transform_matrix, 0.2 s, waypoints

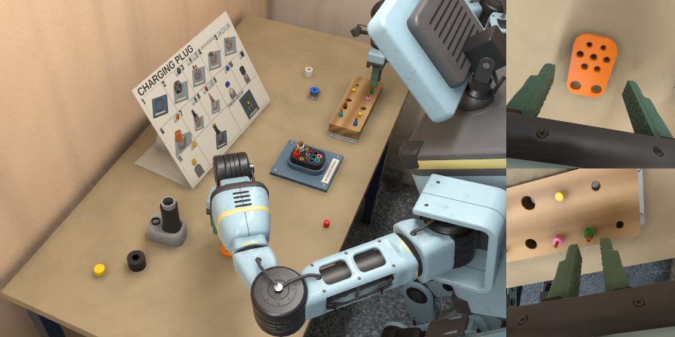R 432 -362 83, -1 0 -100, 11 -99 0, 22. L 502 307 45, 0 -1 -100, 96 27 0, 76. Base. Camera 42 988 1091, 36 -60 -71, -86 -52 0
right matrix: 0.993 0.115 -0.005 0.432 0.115 -0.993 -0.001 -0.362 -0.005 0.000 -1.000 0.083; gripper: 0.022
left matrix: -0.270 0.963 0.003 0.502 0.963 0.270 -0.006 0.307 -0.007 0.001 -1.000 0.045; gripper: 0.076
base: 0.000 0.000 0.000

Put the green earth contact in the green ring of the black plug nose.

right matrix: 0.994 0.113 -0.005 0.433 0.113 -0.994 -0.002 -0.360 -0.005 0.001 -1.000 0.078
left matrix: -0.270 0.963 0.002 0.502 0.963 0.270 -0.006 0.307 -0.006 0.000 -1.000 0.045
